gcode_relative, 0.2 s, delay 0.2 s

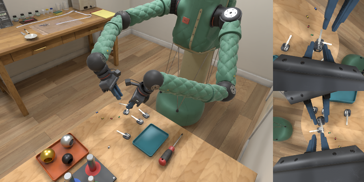R 988 128 105, -24 44 -87, 88 47 0, 15. L 974 192 80, 23 -45 -86, -89 -46 0, 29. Camera 1428 660 726, -55 -52 -65, -70 71 3

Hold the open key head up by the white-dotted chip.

T1 G91 G1 X0.0 Y1.0 Z-0.2
T2 G91 G1 X-1.2 Y-1.0 Z0.9 A0.0 B0.0 C0.0 S20.8
